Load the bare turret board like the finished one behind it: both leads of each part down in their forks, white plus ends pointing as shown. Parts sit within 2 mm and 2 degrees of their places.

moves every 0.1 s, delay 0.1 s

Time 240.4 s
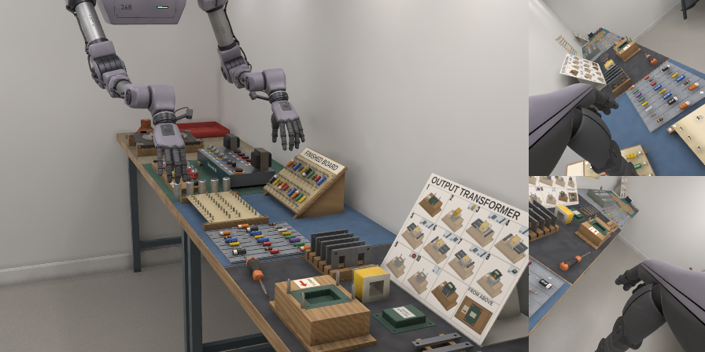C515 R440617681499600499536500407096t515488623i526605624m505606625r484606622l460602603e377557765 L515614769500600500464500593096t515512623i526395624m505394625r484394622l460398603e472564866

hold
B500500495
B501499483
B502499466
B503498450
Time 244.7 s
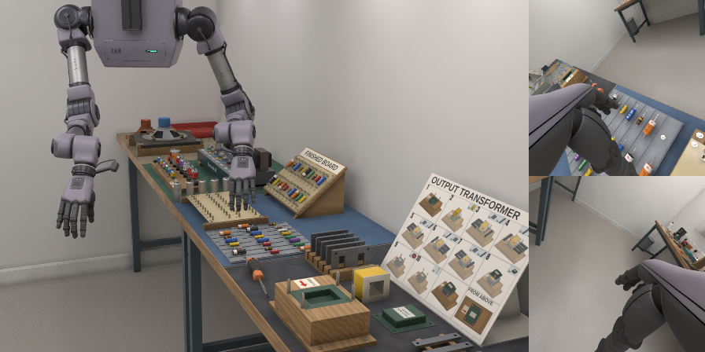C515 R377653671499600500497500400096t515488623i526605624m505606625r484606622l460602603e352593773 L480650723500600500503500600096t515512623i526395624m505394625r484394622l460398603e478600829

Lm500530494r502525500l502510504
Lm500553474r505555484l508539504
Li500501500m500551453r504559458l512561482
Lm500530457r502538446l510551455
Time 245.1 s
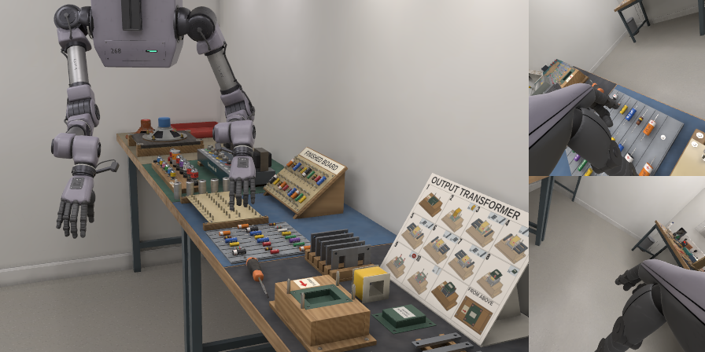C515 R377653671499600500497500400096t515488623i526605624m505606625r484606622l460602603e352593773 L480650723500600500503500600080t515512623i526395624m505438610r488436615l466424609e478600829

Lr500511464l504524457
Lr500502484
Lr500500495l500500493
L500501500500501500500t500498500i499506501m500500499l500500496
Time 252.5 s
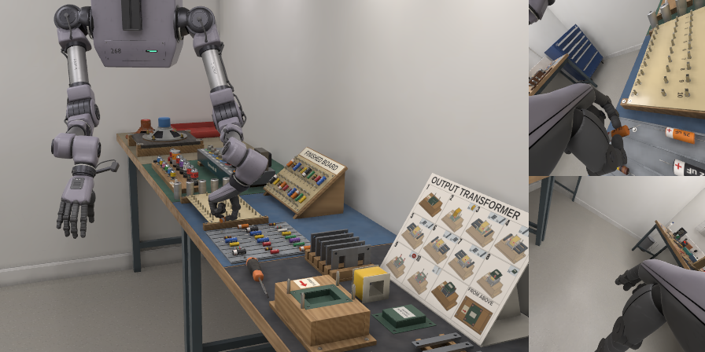C515 R377653671499600500497500400096t515488623i526605624m505606625r484606622l460602603e352593773 L470664719500600501593500463001t515467608i522444610m505456565r488459557l473462553e471596781

L499500521502484501500
L499500522502482501500
L499500523502481501500i500507496r500499500l500499499
L499500524502481500500
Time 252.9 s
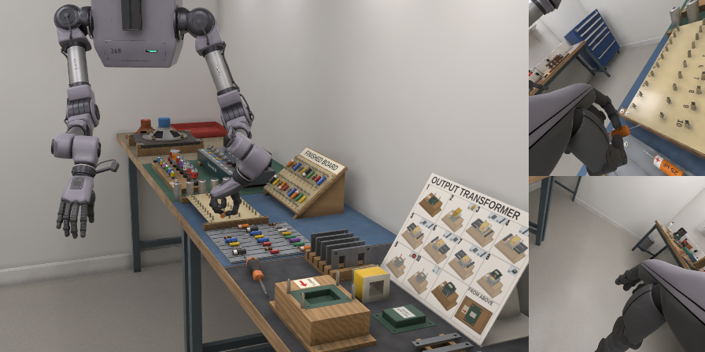C515 R377653671499600500497500400096t515488623i526605624m505606625r484606622l460602603e352593773 L470664728499600503599502485002t515467608i522444610m505455563r488458556l472461552e478599795

L500501523502481500500
L499501523502482500500
L499500523502481501500
L499500523502481501500
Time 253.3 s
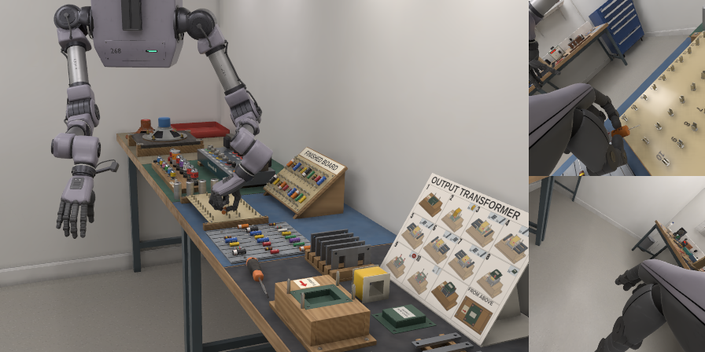C515 R377653671499600500497500400096t515488623i526605624m505606625r484606622l460602603e352593773 L469664736498600505600502509002t515467608i522444610m505455563r488457556l472460551e485598812

L500500524502481500500
L500500524502482499500
L499500523502482499500
L499501522502481500500
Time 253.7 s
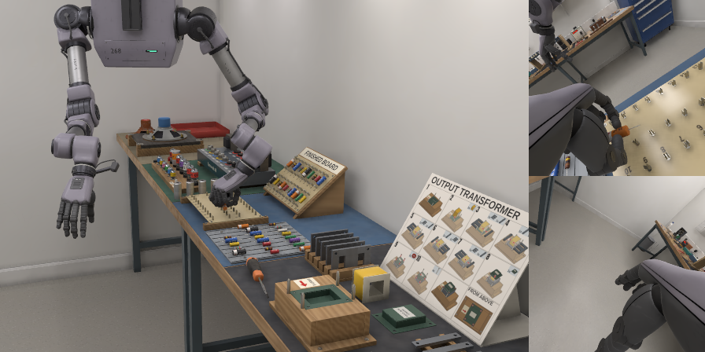C515 R377653671499600500497500400096t515488623i526605624m505606625r484606622l460602603e352593773 L469664747496600508592500538002t515467608i522444610m505455563r488457556l472460551e491594827

L499501523502481500500
L500500523503482499500
L499500524503482499500
L499500523502481499500
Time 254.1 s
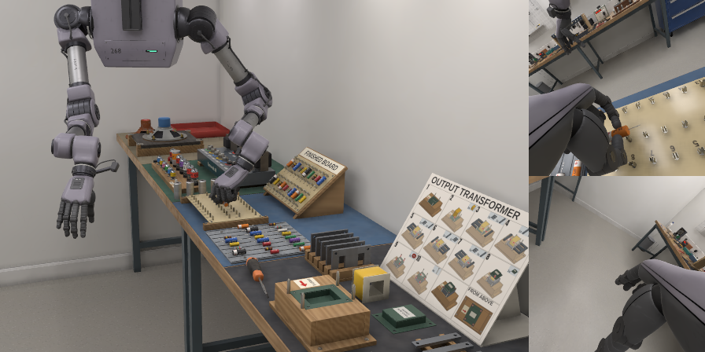C515 R377653671499600500497500400096t515488623i526605624m505606625r484606622l460602603e352593773 L468664757495599510579498561002t515467608i522444610m505455563r488457556l472460551e494588841

L499501524502481499500
L499500524503481499500
L499500522503482498500
L499500522503482498500
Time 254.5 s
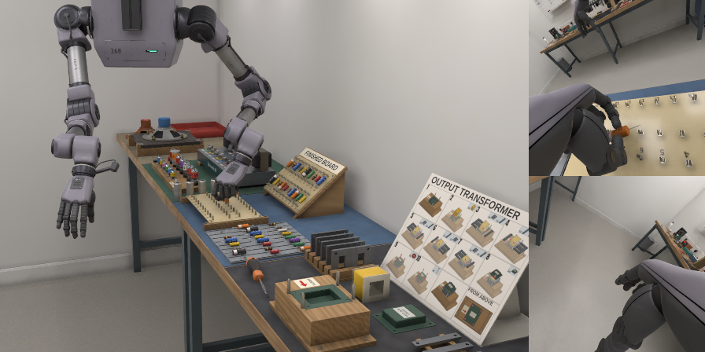C515 R377653671499600500497500400096t515488623i526605624m505606625r484606622l460602603e352593773 L468664767493599512559494580002t515467608i522444610m505455563r488457556l472460551e493583853

L499500523503481498500
L499500523503482498500
L499500523503482498500
L499500523503481498500
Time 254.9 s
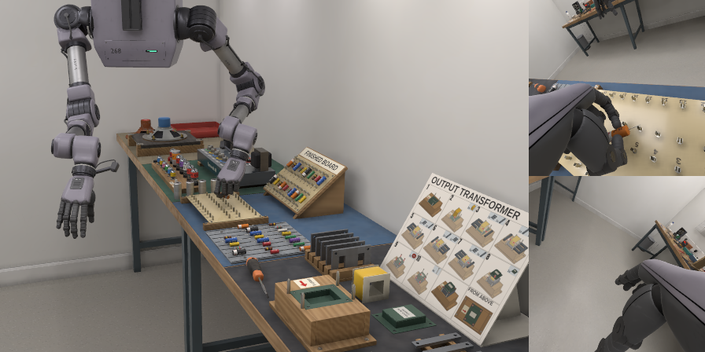C515 R377653671499600500497500400096t515488623i526605624m505606625r484606622l460602603e352593773 L467664776492599515537489592002t515467608i522444610m505455563r488457556l472460551e486580864

L499501523503482498500
L499501524503482497500
L499500523504482497500
L499500524504481497500
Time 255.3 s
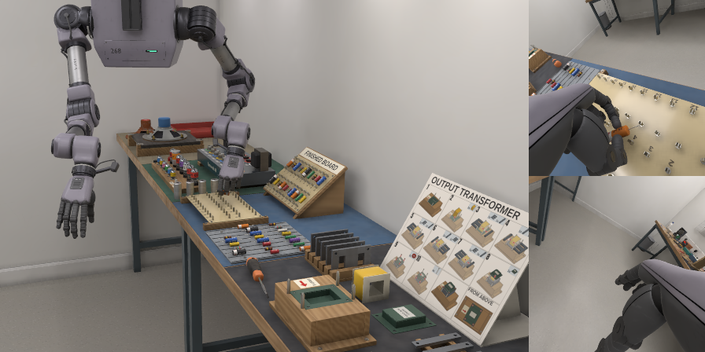C515 R377653671499600500497500400096t515488623i526605624m505606625r484606622l460602603e352593773 L467664785491598517511484598002t515467608i522444610m505455563r488457556l472460551e476577874

L499500523504482497500
L499501523503482497500
L499501522503482497500
L499501523504482497500
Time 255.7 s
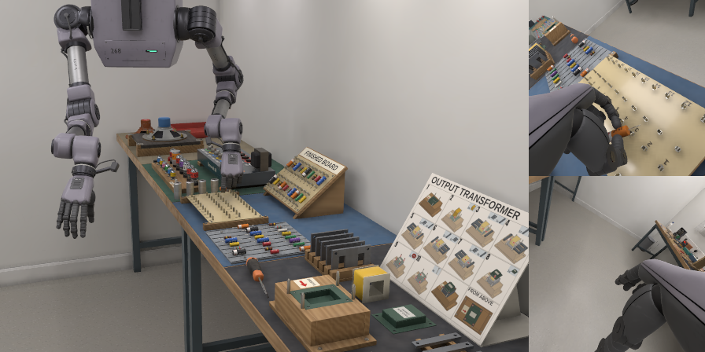C515 R377653671499600500497500400096t515488623i526605624m505606625r484606622l460602603e352593773 L466664795489598519484479597002t515467608i522444610m505455563r488457556l472460551e464574881

L499501522504483497500
L499502520504484497500
L499503517503486497500
L499504513502488498500
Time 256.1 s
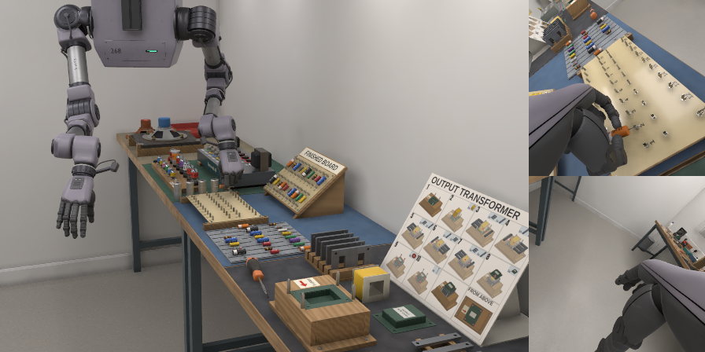C515 R377653671499600500497500400096t515488623i526605624m505606625r484606622l460602603e352593773 L466664804488597522460475588002t515467608i522444610m505455563r488457556l472460551e453571885

L500504510502491498500
L500504507502493499500t501494498i500507495
L500503504501496499500
hold
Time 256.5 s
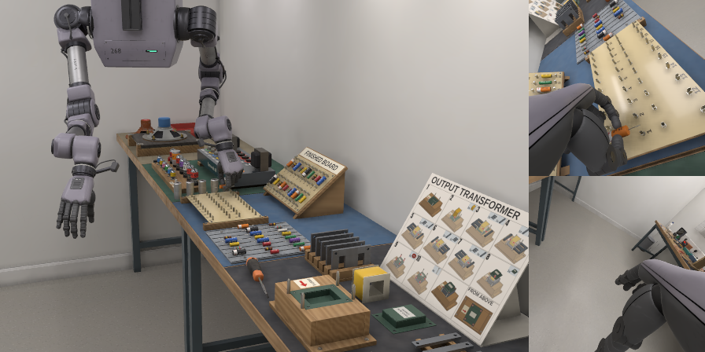C515 R377653671499600500497500400096t515488623i526605624m505606625r484606622l460602603e352593773 L465666809487597523447474581002t515467608i522444610m505455563r488457556l472460551e448570886

hold
hold
L499504502501500499500
L497507504501500498500
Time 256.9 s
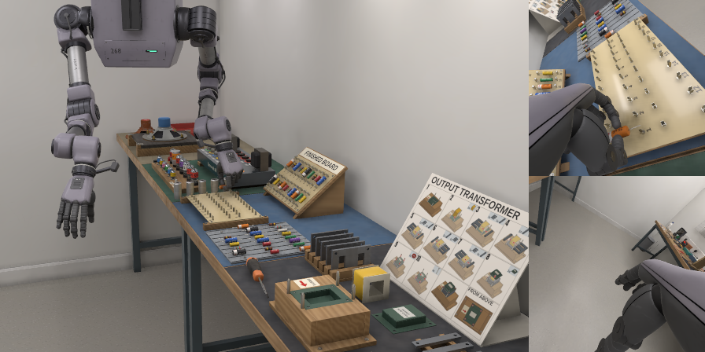C515 R377653671499600500497500400096t515488623i526605624m505606625r484606622l460602603e352593773 L465666809488597523446474580002t516467608i522444609m505455563r488457556l472460551e447570886

L497507503
L498505502
L500504500
L500504500
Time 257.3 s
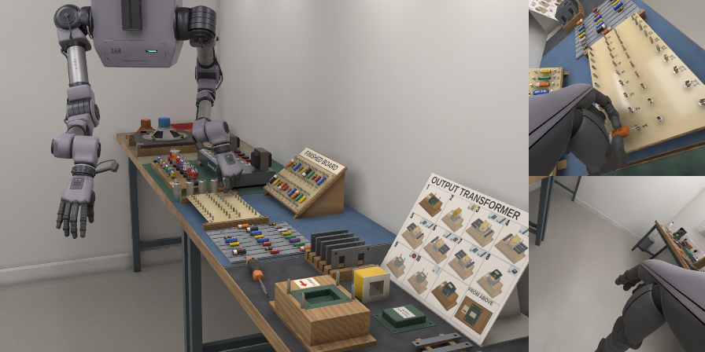C515 R377653671499600500497500400096t515488623i526605624m505606625r484606622l460602603e352593773 L464668810489597524446475580002t516467608i522444609m505455563r488457556l472460551e444571886

L500505500
L500504500
L500504500
L500503500
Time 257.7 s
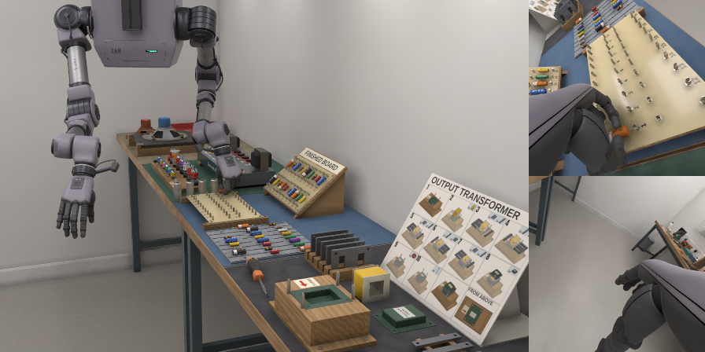C515 R377653671499600500497500400096t515488623i526605624m505606625r484606622l460602603e352593773 L464670810489597523446475580002t515467608i522444609m505455563r488457556l472460551e445572885

L500502500
hold
hold
Lt501497499i500503498
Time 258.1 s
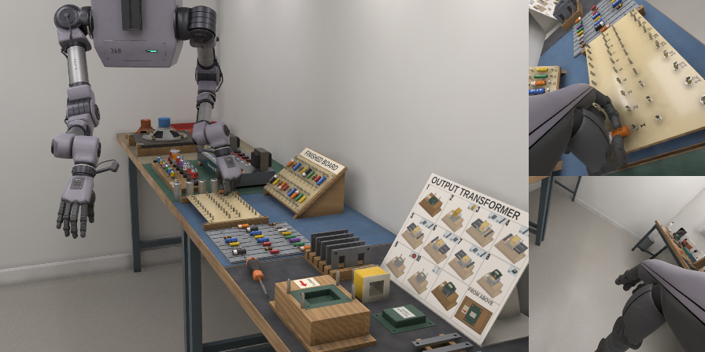C515 R377653671499600500497500400096t515488623i526605624m505606625r484606622l460602603e352593773 L464671810489597523446475580002t515467609i522444609m505455563r488457556l472460551e445572885

Lt501500500i500501500
Lt500501500i500499500
hold
Lt500501500i500498500
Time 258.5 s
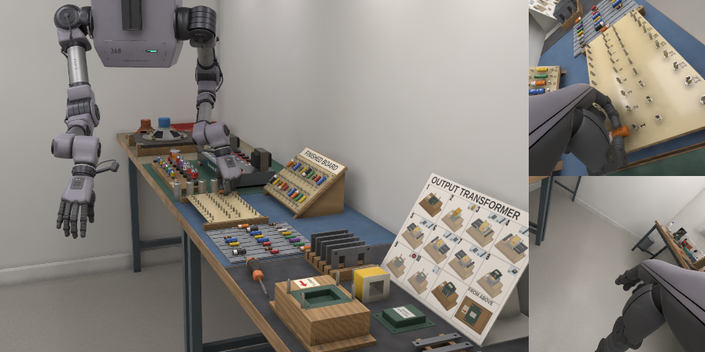C515 R377653671499600500497500400096t515488623i526605624m505606625r484606622l460602603e352593773 L464671810489597523446475580003t516468609i522444609m505455563r488457556l472460551e445572885

Lt500502500i500498500
Lt500504500i500496500
Li501495500
Lt500501500
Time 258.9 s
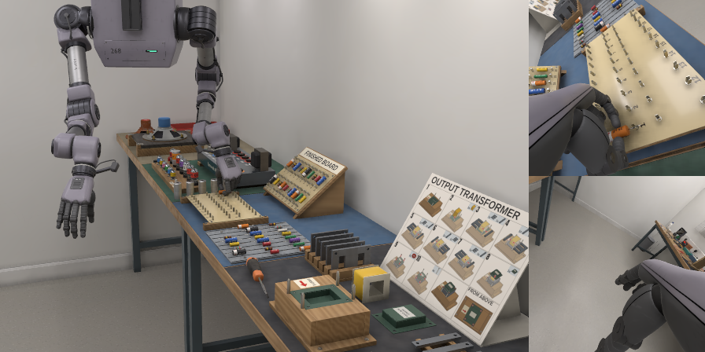C515 R377653671499600500497500400096t515488623i526605624m505606625r484606622l460602603e352593773 L464671810489597523446475580007t516471609i522442609m505455563r488457556l472460551e445572885

Lt500499500
L500498500i500498501
L500495500
L500489500i500499501m500501502r500501502l500501502
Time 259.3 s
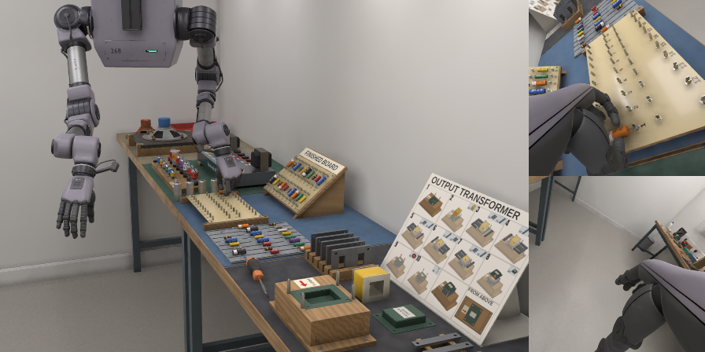C515 R377653671499600500497500400096t515488623i526605624m505606625r484606622l460602603e352593773 L464670810489597523446475580009t516471609i522438609m505455563r488457556l472460551e445572885

L501483499t500499500m500501506r500501505l500501504
L505483493500498499500m500502507r500503506l501502505
L511488484499496498500m500501507r500502506l500501505
L517494474498494497500m500500505r500501505l500501504
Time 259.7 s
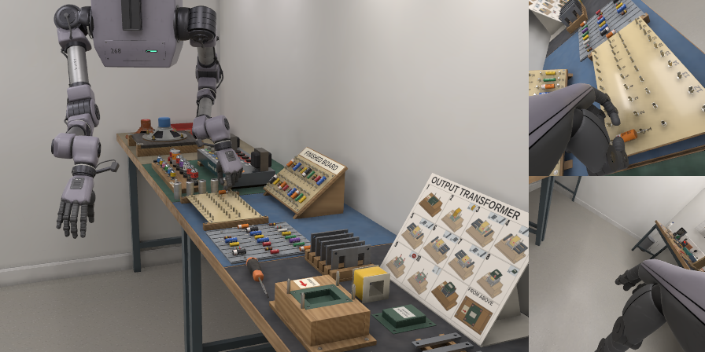C515 R377653671499600500497500400096t515488623i526605624m505606625r484606622l460602603e352593773 L466664809490597523444475579007t516470609i522438610m505457569r489460561l473462555e445570886

L522497466497492496500m500499504l500500503
L525499462496490496500
L527500459495490495500r500500501l500500501
L529500457495489495500
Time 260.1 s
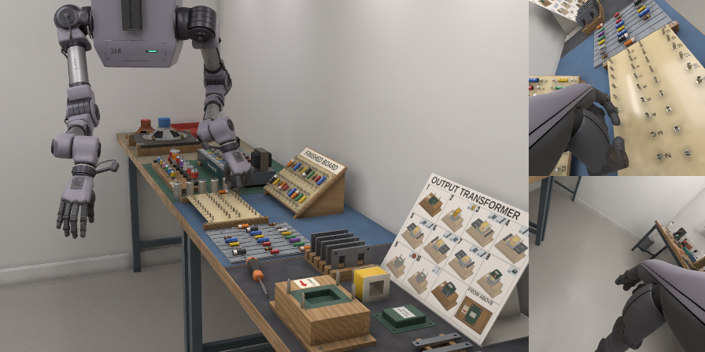C515 R377653671499600500497500400096t515488623i526605624m505606625r484606622l460602603e352593773 L475663795492598517434482573007t516470609i522438610m505456574r489460565l473462559e454577880

L529500457496489495500
L529500456495489496500
L528500457495489496500
L528500458495489496500
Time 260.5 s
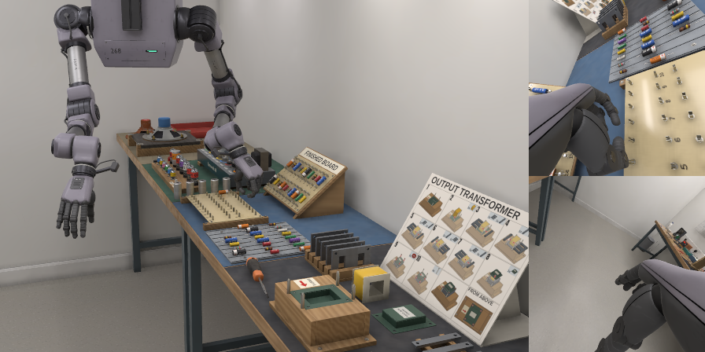C515 R377653671499600500497500400096t515488623i526605624m505606625r484606622l460602603e352593773 L488664777496599510422491562007t516470609i522438610m505456574r489460566l473462559e465587867

L529500457495489496500
L529500457495489496500
L527500459495490497500
L524501463495491497500
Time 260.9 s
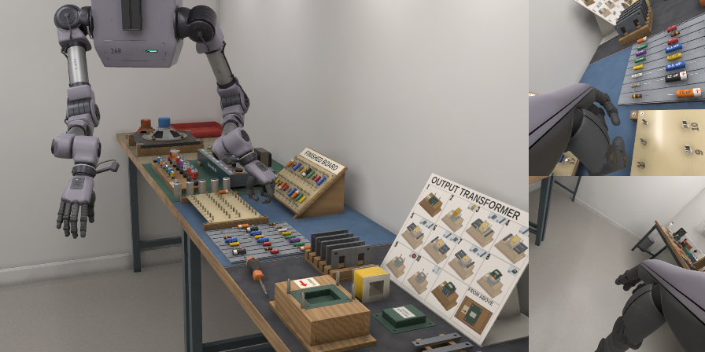C515 R377653671499600500497500400096t515488623i526605624m505606625r484606622l460602603e352593773 L500664759500600503413499549007t516470609i522438610m505456574r489460566l473462559e472595852

L520504470496492498500
L515506477497494498500
L510507485498496499500
L505506492499498499500
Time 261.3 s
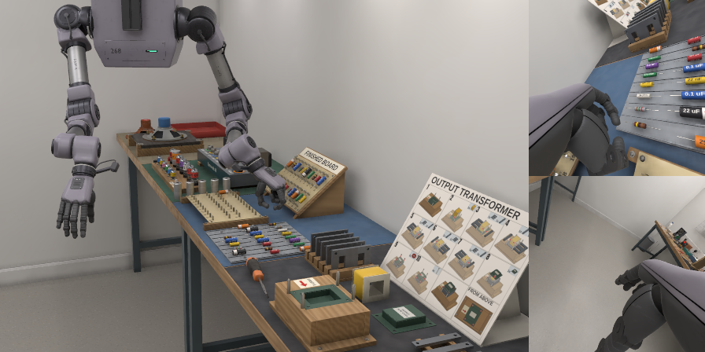C515 R377653671499600500497500400096t515488623i526605624m505606625r484606622l460602603e352593773 L508665747502600498409503540007t516470609i522438610m505456574r489460566l473462559e475599839

hold
hold
hold
hold
L500500500
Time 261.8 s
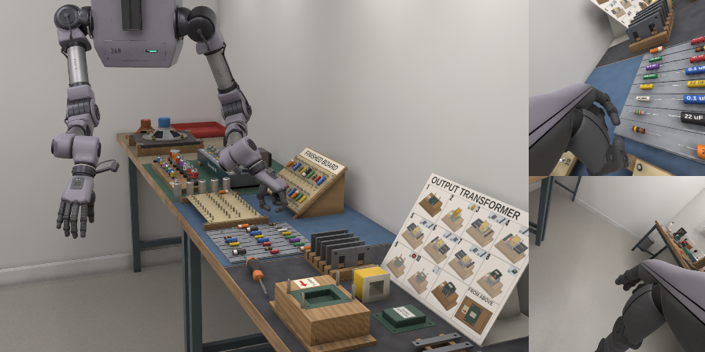C515 R377653671499600500497500400096t515488623i526605624m505606625r484606622l460602603e352593773 L509667746503600497408504539007t516470609i522438610m505456574r489460566l473462559e474600836

L500501498500501500500i500501500
L500504496500502500500t500497499i500503499m500500499r500500499l500500499
L500506493500504500500t500499500i500501500m500500501r500500501l500501500
L500509490500505500500t500498499i500501499m500501500r500499500l500501500
L500511489500506500500t500497499i500503499m500500498r500500499l500500499
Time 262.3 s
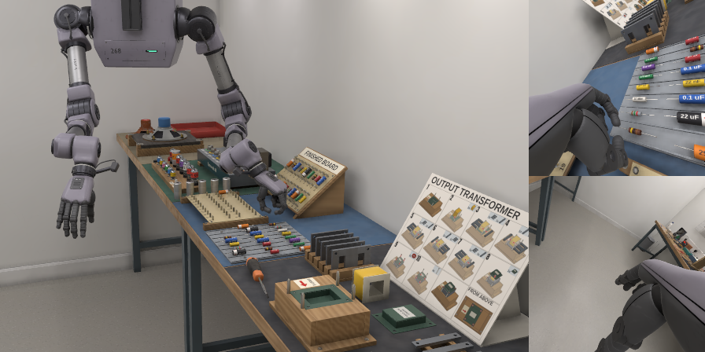C515 R377653671499600500497500400096t515488623i526605624m505606625r484606622l460602603e352593773 L509668744503600497410504543005t516468608i522439609m505456574r489460566l473463559e474600835

L500512489500505500500t500501500i500501500m500500499r500500499l500499500
L499512493499504500500t500499500i500502500l500499500
L499512497t500501501i500498501m500500501r500500501l500500501
L500511500m500500501
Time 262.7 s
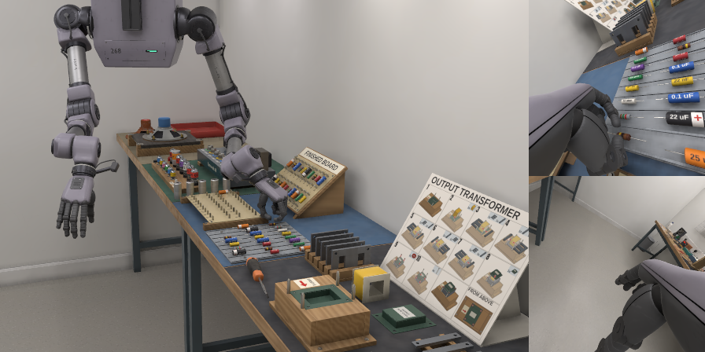C515 R377653671499600500497500400096t515488623i526605624m505606625r484606622l460602603e352593773 L509673740503600497413504549003t516467608i522441609m505457573r489460565l473462559e473602831

L500508500
L500504499500500500500
L500502500
hold
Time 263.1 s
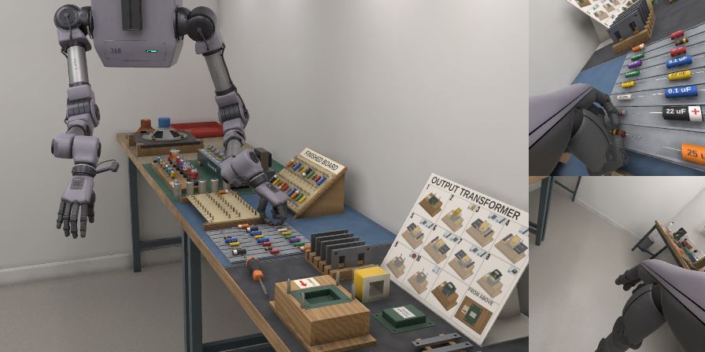C515 R377653671499600500497500400096t515488623i526605624m505606625r484606622l460602603e352593773 L509676740503600497413504549004t516467608i522440609m505457574r489460566l473462559e472602830

hold
Lt500496500i500503500
Lt500495500i500504500
Li500504500
Lt500497500i500505500
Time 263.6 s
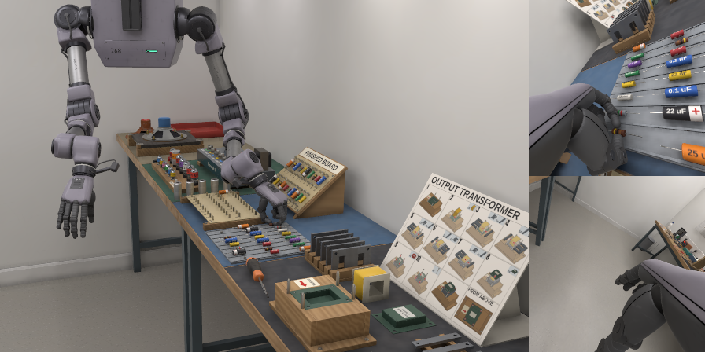C515 R377653671499600500497500400096t515488623i526605624m505606625r484606622l460602603e352593773 L509676740503600496413504549002t516466608i522441609m505457574r489460566l473462559e472602830

Lt500501500i500502500
Lt500500499i500502499
Lt501497498i500503498m500500497r500500497l500500498
Lt501494497i500504497
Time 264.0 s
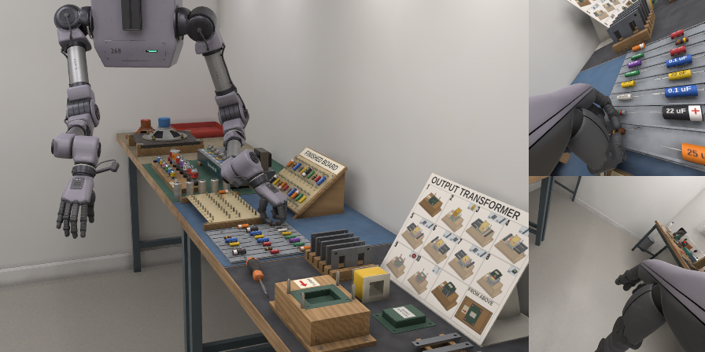C515 R377653671499600500497500400096t515488623i526605624m505606625r484606622l460602603e352593773 L509676740503600497413504549000t516464608i522445610m505457574r489460566l473462559e472602830

L500498500m500500497r500500497l500500497
L500495500t500494498i499506497m500500497r500500497
L500491500m500500497l500500498
L500487500m500500497r500500497l500500498
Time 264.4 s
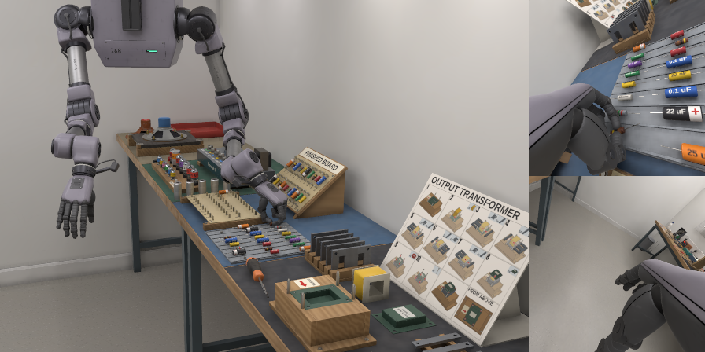C515 R377653671499600500497500400096t515488623i526605624m505606625r484606622l460602603e352593773 L509675740503600497413504549000t516463607i522445609m505457570r489460562l473462556e472602830

L500483501m500500497r500500497l500500498
L499479503501501500500
L494480509502502501500m500500497r500499497l500499498
L489484517502504501500
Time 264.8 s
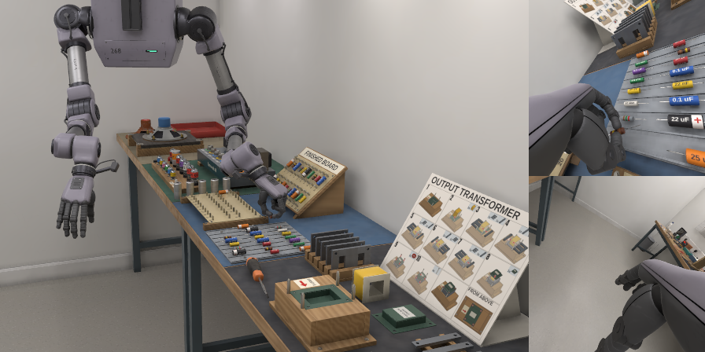C515 R377653671499600500497500400096t515488623i526605624m505606625r484606622l460602603e352593773 L508669741503600497413504549000t515462608i522445610m505456567r489460559l473462554e474601833

L484491526503505502500
L480497532504507503500m500499498r500499499l500499498
L477500535505508503500
L475500538505508503500
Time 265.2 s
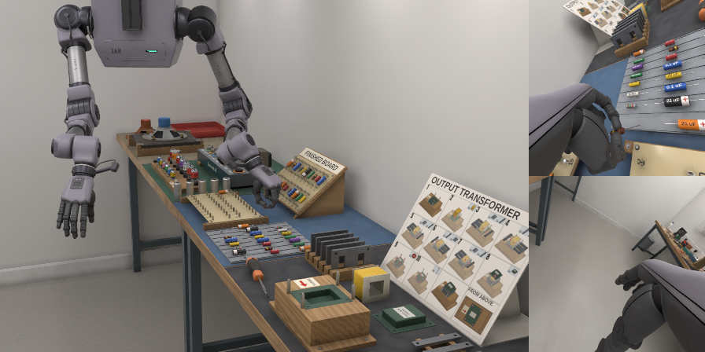C515 R377653671499600500497500400096t515488623i526605624m505606625r484606622l460602603e352593773 L502664750500600501417500555000t515462608i522445610m505456564r488459557l473461552e475597844

L473500541506509504500
L473501542506509504500
L473501543505509505500
L472500544505509505500
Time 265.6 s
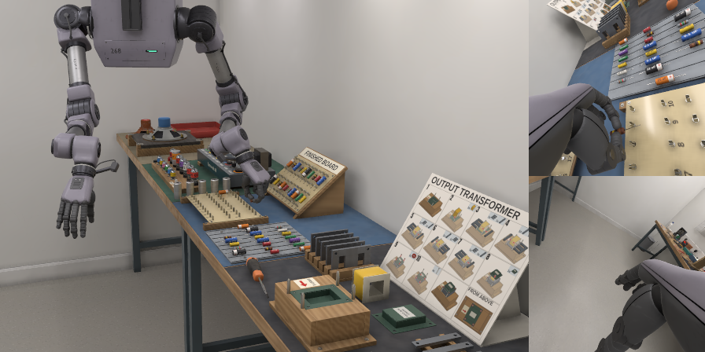C515 R377653671499600500497500400096t515488623i526605624m505606625r484606622l460602603e352593773 L491664766496600509424491565000t515462608i522445610m505455563r488458556l472461551e470592858

L473500543505510505500
L473500542505510505500
L474501540505509505500
L476501537504507505500
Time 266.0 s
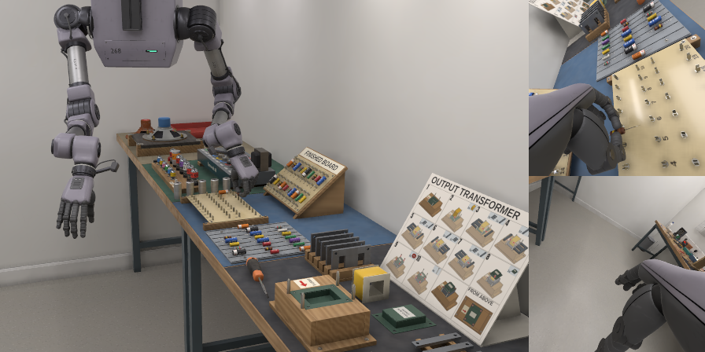C515 R377653671499600500497500400096t515488623i526605624m505606625r484606622l460602603e352593773 L479664784491598516435482574000t515462608i522445610m505455563r488458556l472461551e462584872

L480502530503506504500
L484503525503505504500
L488504519502504503500
L492505513502503502500
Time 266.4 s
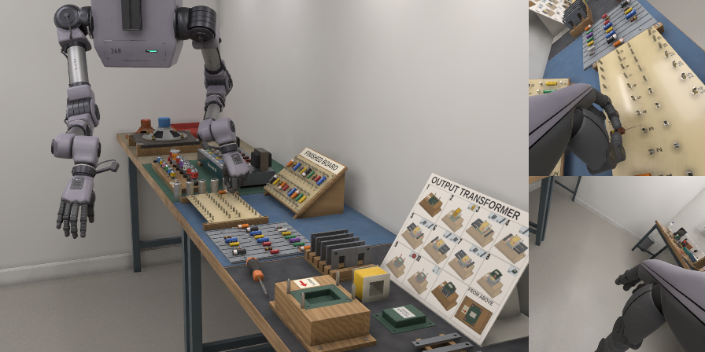C515 R377653671499600500497500400096t515488623i526605624m505606625r484606622l460602603e352593773 L470665798488597522443475578000t515462608i522445610m505455563r488458556l472461551e454577880

L496505508
L498503503
hold
hold
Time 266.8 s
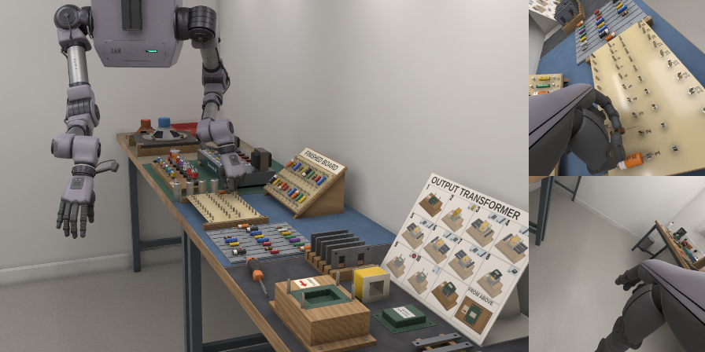C515 R377653671499600500497500400096t515488623i526605624m505606625r484606622l460602603e352593773 L468667802487596524446472579000t515462608i522445610m505455563r488458556l472461551e452576882

L499501501500499501500
L499502504500498502500
L498503506499498502500
L498504505499498501500
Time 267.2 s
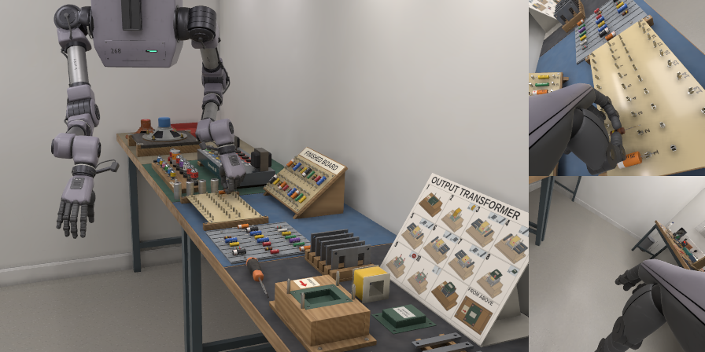C515 R377653671499600500497500400096t515488623i526605624m505606625r484606622l460602603e352593773 L467667802485596524445472579000t515462608i522445610m505455563r488458556l472461551e452575882

L498504503
L499504501
L500504500
L500504500
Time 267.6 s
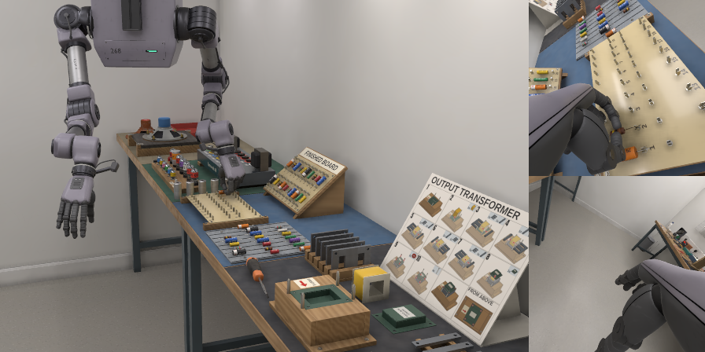C515 R377653671499600500497500400096t515488623i526605624m505606625r484606622l460602603e352593773 L467668804484596523444472578000t515462608i522445610m505455563r488458556l472461551e451575882

L500505500
L500505500
L500504500
L500503500
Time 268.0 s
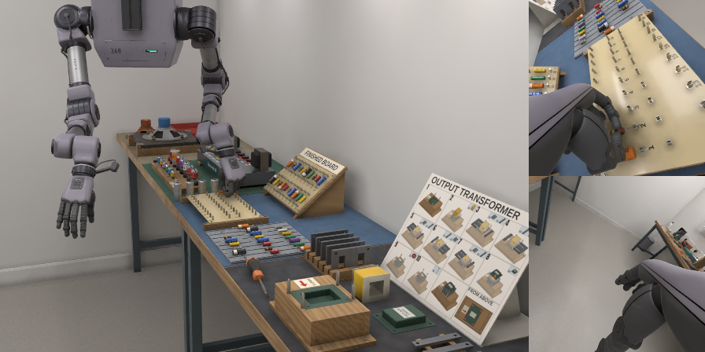C515 R377653671499600500497500400096t515488623i526605624m505606625r484606622l460602603e352593773 L467671804484596523444472578000t515462608i522445609m505455563r488458556l472461551e451576882

hold
hold
Lt502496498i500504497r500499500l500499500
Lt501499499i500502499
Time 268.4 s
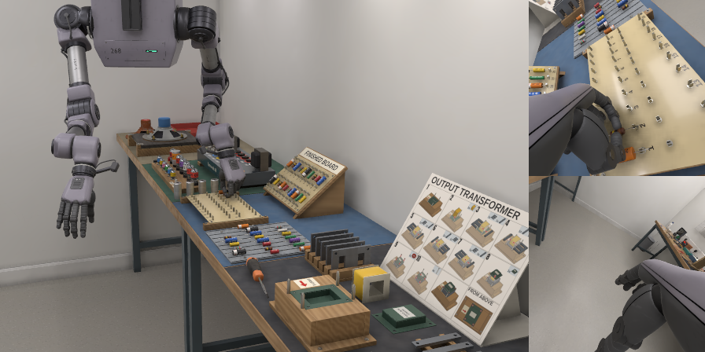C515 R377653671499600500497500400096t515488623i526605624m505606625r484606622l460602603e352593773 L467671804484596523444472578000t515463608i522445609m505455563r488458556l472461551e451576881

Lt500501500i500499500r500501500l500501500
Lr500501500l500501500
Li500498500
Lt500501500i500498500
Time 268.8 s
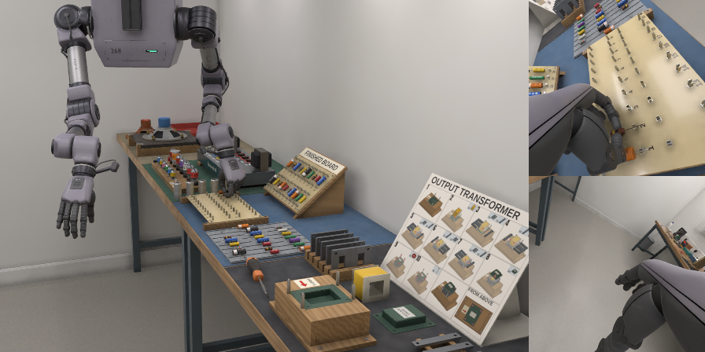C515 R377653671499600500497500400096t515488623i526605624m505606625r484606622l460602603e352593773 L467671804484596523444472578000t515464608i522445609m505455563r488458556l473461551e451576881

Lt500503500i501495501
Lt500504500
Lt500502500i501494501
hold
